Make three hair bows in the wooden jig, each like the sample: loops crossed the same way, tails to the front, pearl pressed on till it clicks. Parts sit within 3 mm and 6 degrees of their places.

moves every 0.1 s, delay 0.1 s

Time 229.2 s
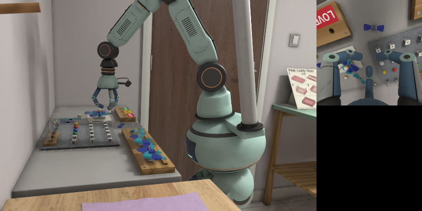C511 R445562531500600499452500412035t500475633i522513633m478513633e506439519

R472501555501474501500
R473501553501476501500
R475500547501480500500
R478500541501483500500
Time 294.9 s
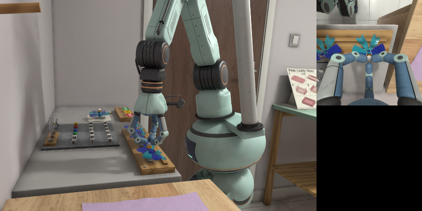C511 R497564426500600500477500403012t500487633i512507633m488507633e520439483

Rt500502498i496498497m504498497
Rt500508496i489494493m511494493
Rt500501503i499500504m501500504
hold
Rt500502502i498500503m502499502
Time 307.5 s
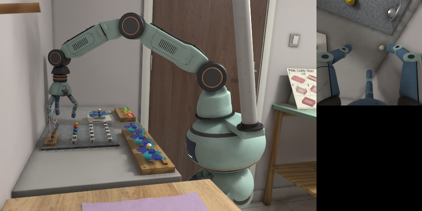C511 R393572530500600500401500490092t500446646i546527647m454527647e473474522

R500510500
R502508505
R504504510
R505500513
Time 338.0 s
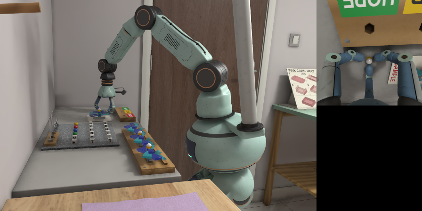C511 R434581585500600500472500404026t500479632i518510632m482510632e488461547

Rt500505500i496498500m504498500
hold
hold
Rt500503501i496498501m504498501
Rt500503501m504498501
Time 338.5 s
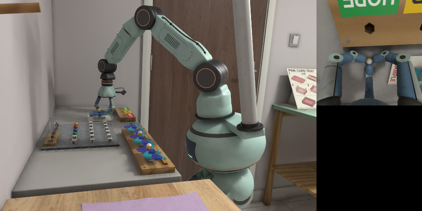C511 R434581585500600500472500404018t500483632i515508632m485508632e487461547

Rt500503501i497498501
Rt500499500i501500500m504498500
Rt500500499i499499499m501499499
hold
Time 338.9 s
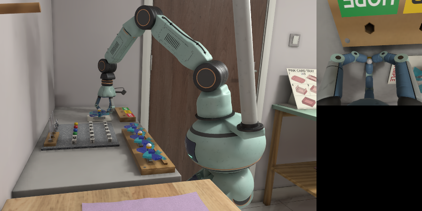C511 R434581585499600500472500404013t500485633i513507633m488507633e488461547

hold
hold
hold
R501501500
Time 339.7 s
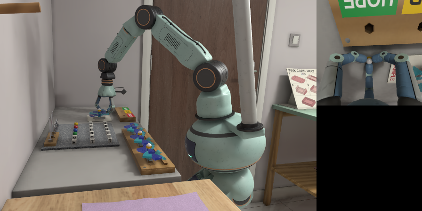C511 R434579585500600500472500404013t500485632i513507632m488507632e488461547

R502470496
R503468493
R504471491
R505476487
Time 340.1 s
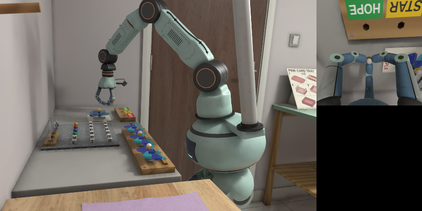C511 R435567583499600500472500404014t500485632i513507632m488507633e492454543

R507482483
R509488478m501499499
R511493474500499499500
R514498465
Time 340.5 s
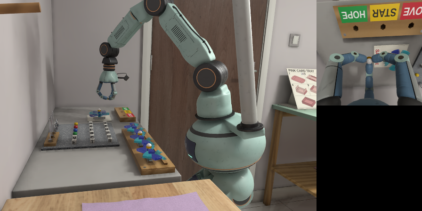C511 R438560575500600500472500404013t500485632i513507632m488507632e498448538

R518500457
R522500448
R525500441499499500500
R525500439
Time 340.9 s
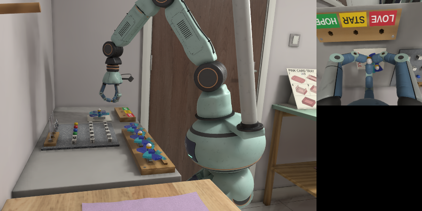C511 R447560555500600500473500404013t500485632i513507632m488507632e505441528

R526500439499499500500
R526500438
R526500437499498499500
R526500437
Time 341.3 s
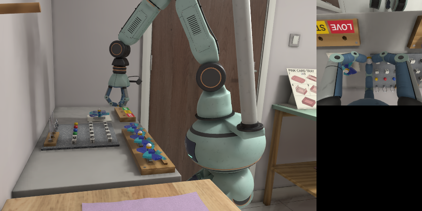C511 R459560529500600500474500403013t500485632i513507632m488507632e516434518

R525500439
R524500442499499500500
R522500446
R519501453
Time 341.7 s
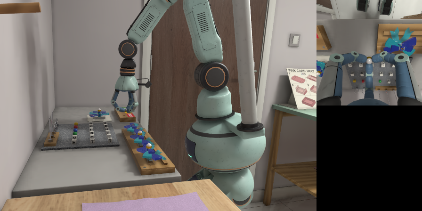C511 R471560504500600501476501403013t500485632i513507632m488507632e525430512

R516502461
R512504469
R509506476
R505508486
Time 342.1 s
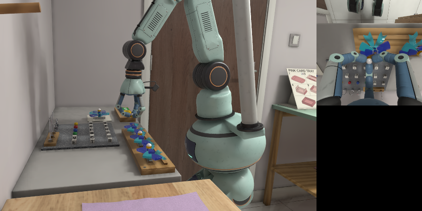C511 R478561489500600501477501403013t500485632i513507632m488507632e528430510

R502507495
R500504499
hold
hold
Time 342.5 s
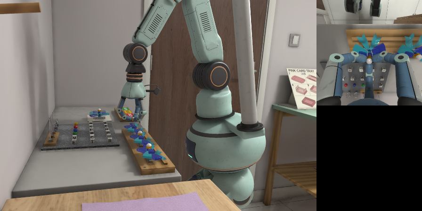C511 R479563486500600500477500403013t500485632i513507632m488507632e526430509

hold
R500501500
hold
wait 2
R500502500
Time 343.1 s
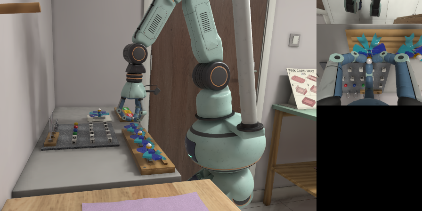C511 R479564486500600500477500403013t500485632i513507632m488507632e525431509

R500504500
R501505500
R501506500
R500505500
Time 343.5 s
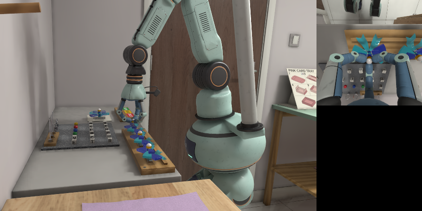C511 R479565486500600500477500403013t500485632i513507632m488507632e524431508

R500504500
hold
R500501500
hold
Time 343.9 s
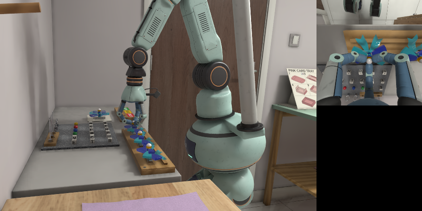C511 R479567486500600500477500403013t500485632i513507632m488507632e523432508

hold
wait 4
Ri499500500m501500500
Rt500498500i502501500m498501500
Rt500497500i503502500m497502500
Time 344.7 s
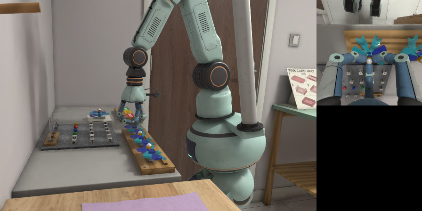C511 R479567486500600500477500403013t500485632i513507632m488507632e523432508

hold
Ri501501500m497501500
R500499499m498501500
R500495499
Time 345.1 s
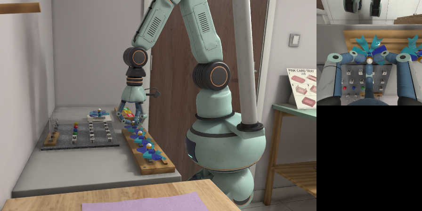C511 R479567486500600500477500403020t500482632i516509632m485508632e523432508

R500492500t500505500i496498500m504498500
R500492500
R500494500i496498500
R500497500i497498498m503499498
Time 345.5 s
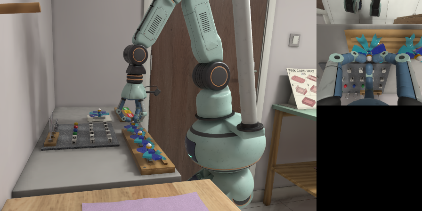C511 R479564486500600500477500403014t500485632i513508632m487507632e525431509

Rt500507495i489493492m511494492
Rt500502499i496497498m504498498
Rt500507496i491495494m510494494
Rt500501503i499501504m501500504
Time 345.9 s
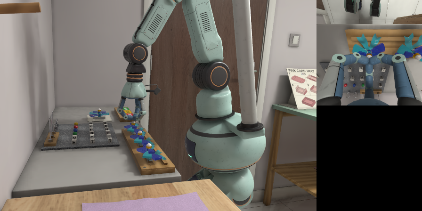C511 R479563486500600500477500403001t500491629i507503629m493504629e526430509

hold
Rt500502503i499500504m502499503
Rt500504501i496498501m504498501
Rt500503498i496498497m504498497
R500501500t500504498i495498497m505497497
R500503500t500504497i495497496m505497496
R500505500
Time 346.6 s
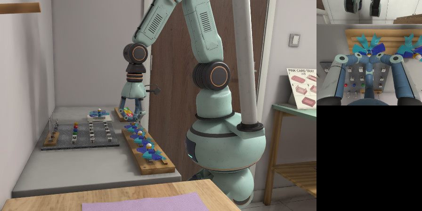C511 R479564486500600500477500403000t500492633i506504633m494504634e525430509

R500506500t500507495i491495493m510494493
R500507500t500516488i480489482m520488481
R500509500t500522480i473485469m527483468
R501510500t500522480i472484468m527484467
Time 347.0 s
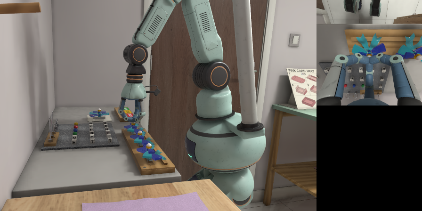C511 R479564486500600500477500403000t500494632i506503632m495503632e525431508

R501511500t500522481m527484468
R501513500i472484469
R501515500
R501516500t500521482m527484469
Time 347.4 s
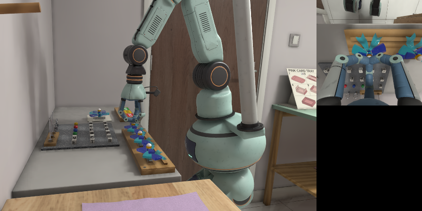C511 R479565486499600500477500403000t500494631i506503631m495503631e524431508

hold
Ri472484470
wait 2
R501510500
R501505500i473485471m527484470
R501501500t500515488i479488480m521488479
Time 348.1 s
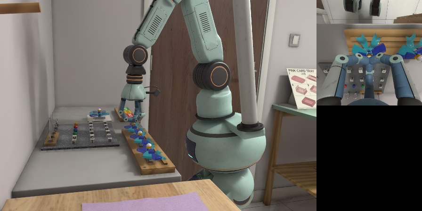C511 R479565486500600500477500403000t500494631i506503631m495503631e524431508

R501498500t500503496i493496493m507496493
R501498500t500487502i510506501m489506501
Rt500486502i512507501m488507501
hold
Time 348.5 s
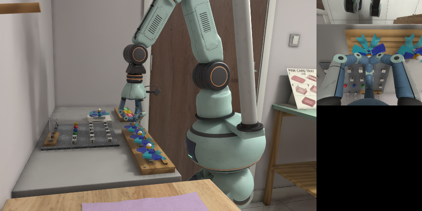C511 R479564486500600500477500403005t500488631i509504631m492505631e525431508

Rt500495500
hold
hold
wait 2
R500503500
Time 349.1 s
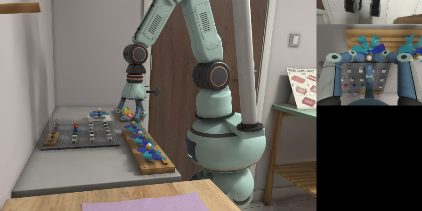C511 R479564486500600500477500403024t500480632i518509632m483510633e525431508

R500506500
R500507500
R500506500
hold
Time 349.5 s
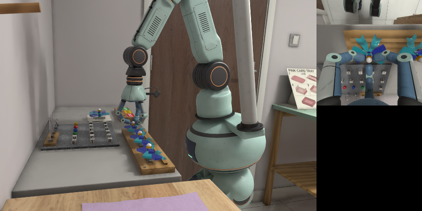C511 R479566486500600500477500403024t500480632i518509632m483510633e523431508

R500502500
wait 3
Rt500502500i498499499m502499499
hold
Rt500505500i496498500m504498500
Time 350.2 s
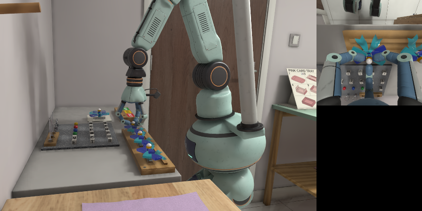C511 R479567486500600500477500403022t500481632i517509632m484509632e522432507

Rt500505500m504498500
Ri496498501
Rt500504500i496498500m504498500
Rt500499500i496498500m504498500
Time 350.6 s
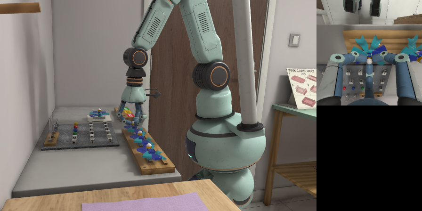C511 R479567486500600500477500403014t500486633i513507633m487507632e522432507

Rt500500499i499500499m501499499
Ri499499498m501499498
Rt500502499
Rm501500499
R500499500t500501500i499500500
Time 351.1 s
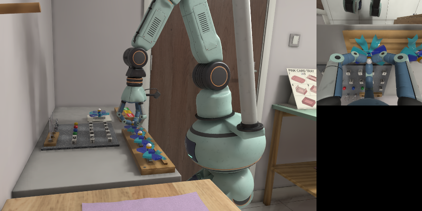C511 R479567486500600500477500403013t500486632i513507632m488507632e522432507

hold
R500498500
hold
Ri498499499m501499499
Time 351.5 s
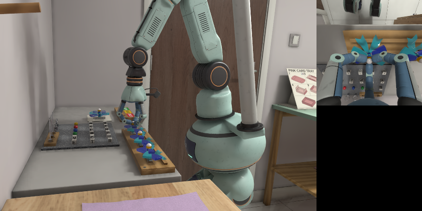C511 R479567486500600500477500403013t500486632i513507633m488507632e523432508

hold
hold
Rt500501499m501499500
hold
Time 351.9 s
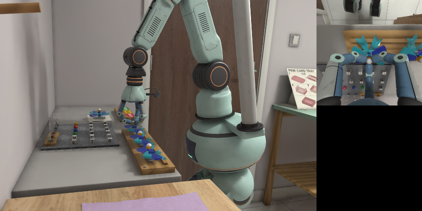C511 R479567486500600500477500403013t500486632i512507632m488507632e523431508

hold
Rm502499499
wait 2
Rt500501500
R500501500
R500502500
Rm501500500
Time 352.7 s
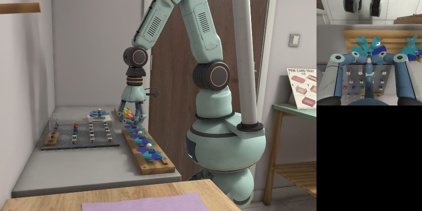C511 R479567486500600500477500403011t500486632i512506632m489506632e523432508

hold
Rt500499500i501501500m499501500
Rt500496500i503502500m497502500
Rt500494500i505503500m495503500
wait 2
Rt500499501i502501501m498501501
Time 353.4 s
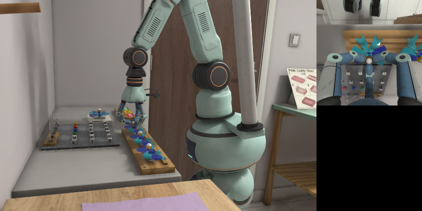C511 R479567486500600500477500403020t500481632i515509632m485509632e522432507

hold
hold
R500495500
R500489500t500495500i505503500m495503500
R500478500t500486502i515509506m485509506
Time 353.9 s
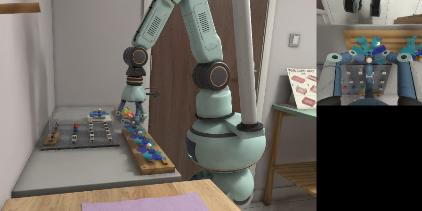C511 R479566486500600500477500403024t500480633i517510633m483510633e523431508

R499470500t500483507i515509507m485509507
R496466501t500488506
R492467502
R487470503
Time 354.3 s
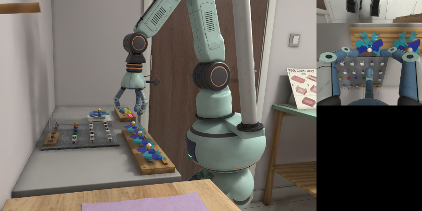C511 R478553486500600500477500403058t500464639i532519639m468518639e532428512

R483474504
R477479506
R472482507
R470484508t500499500
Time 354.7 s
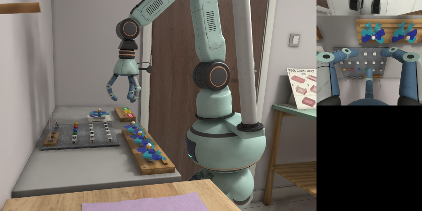C511 R470542488500600500477500403059t500463639i533519640m468519640e536427513

R470485507
R475488506
R480490505
R487493503
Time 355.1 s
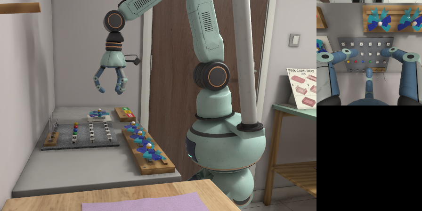C511 R458536491500600500477500403059t500462639i533519640m468519640e530429512

R492496502
hold
hold
R500500500
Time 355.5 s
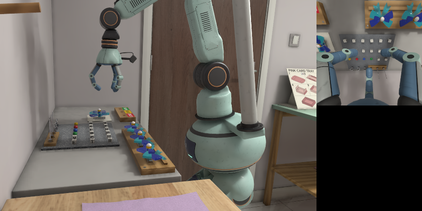C511 R455535491500600500477500403060t500462639i533519640m468519640e528429511

hold
hold
hold
hold
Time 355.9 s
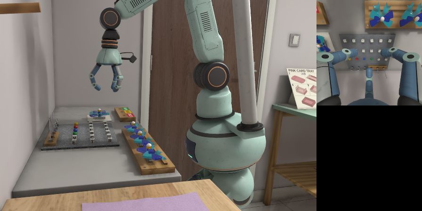C511 R455535491500600500477500403060t500462639i533519640m468519640e528429511

hold
hold
hold
hold
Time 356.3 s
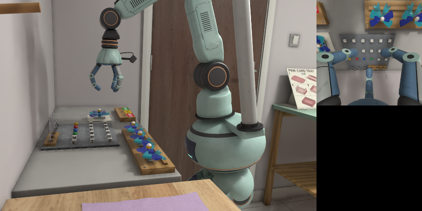C511 R455535491500600500477500403060t500462639i533519640m468519640e528429511

done
